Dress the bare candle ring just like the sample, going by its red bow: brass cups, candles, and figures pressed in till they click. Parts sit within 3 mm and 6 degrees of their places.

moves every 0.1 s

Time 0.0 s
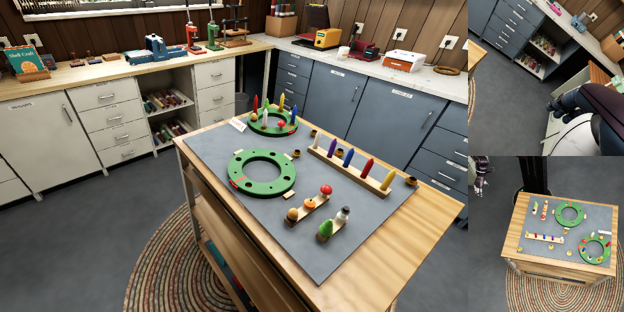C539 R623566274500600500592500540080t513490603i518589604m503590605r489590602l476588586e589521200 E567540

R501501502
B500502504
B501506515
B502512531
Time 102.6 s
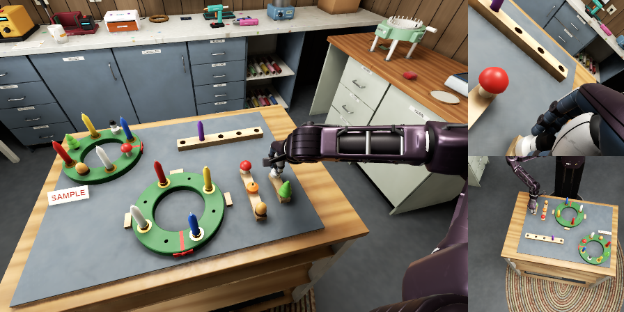C547 R527617352500600500484500599014t512523605i520548606m506553606r492534556l482532550e590555301 E480546

Rt502518494i498494497m499492496
R500496500t502518494i498492497m500491496
R500488500r500500498l500500498
R499476499500499500500i499492497m500490496r500500498
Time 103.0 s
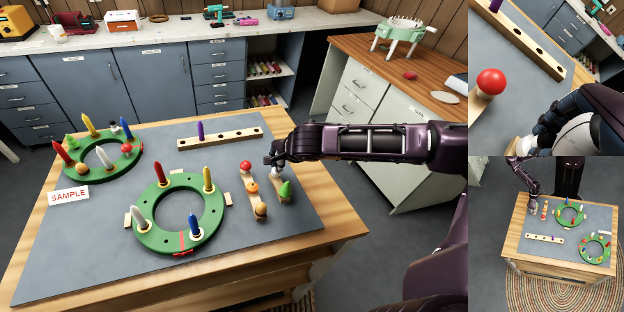C547 R527615352500600500484500599012t513526604i520549605m505552605r492534553l483533548e591554300 E480546

R498465498500498500500r500500498l500500498
R493460495500494500500
R485464489500488500500r500500498l501501498
R476475483500483500500r500500498e497487501
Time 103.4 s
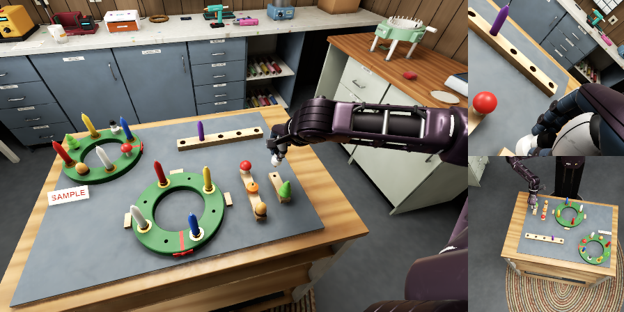C547 R525601350500600500476500597012t513526604i520548605m505552606r492533551l482533546e592550299 E480546

R470489480500481500500r500500498l500501498
R469500479500480500500r500501498
R469506479499480500500
R471508479499481500500l500501499
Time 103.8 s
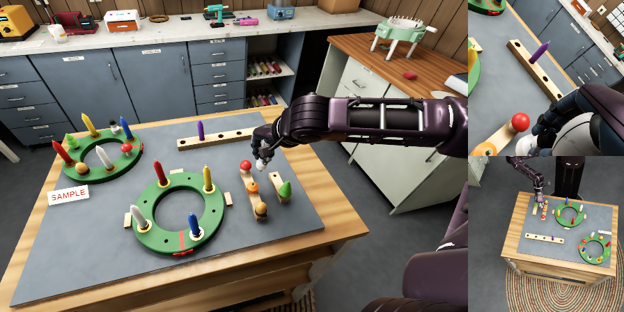C547 R513598342500600500451500587012t513526604i520548605m505552606r492534548l482534544e589548301 E480546

R471508479500481500500r500501499
R471508479500481500500
R471508479500481500500
R470508479500481500500
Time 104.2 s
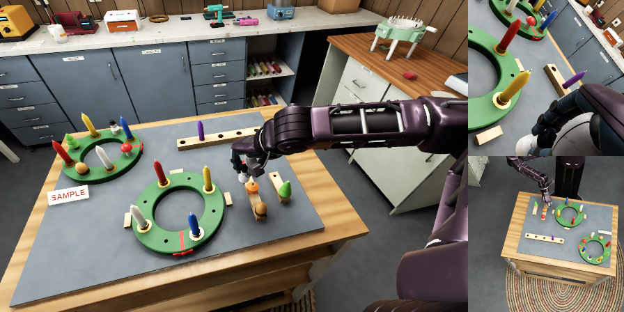C547 R502601334500600500430500572012t513526604i520548605m505552606r492535548l482535543e584548306 E480546

R469508478500481500500t501516495r499501499e482496514
R467509477500481500500
R466510476500482500500
R471513479500486501500
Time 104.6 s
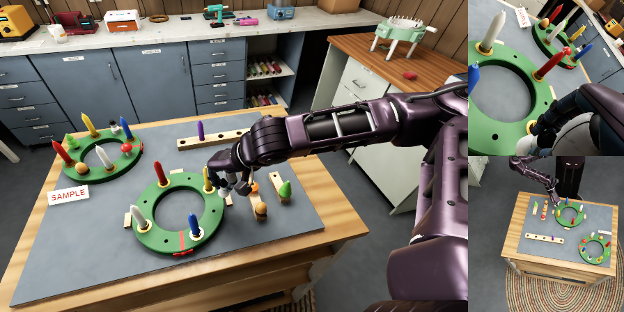C547 R490604325501600500414500551012t512526604i520548605m505552606r491536547l482535543e576548313 E480546

R481515486500492501500
R492514493500497500500
hold
R499503499
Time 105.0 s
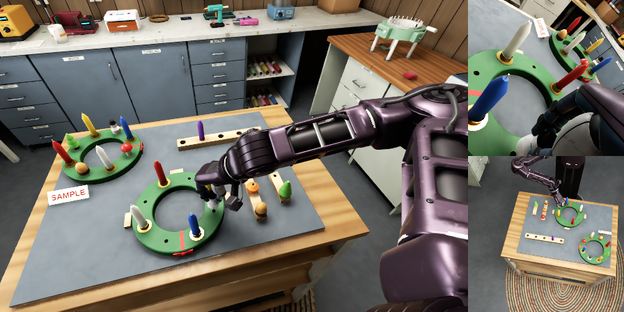C547 R485609322500600501410500545012t512526604i520548605m505552606r491536547l482535543e571550316 E480546

hold
hold
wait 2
R499504498
R499508498501500499500
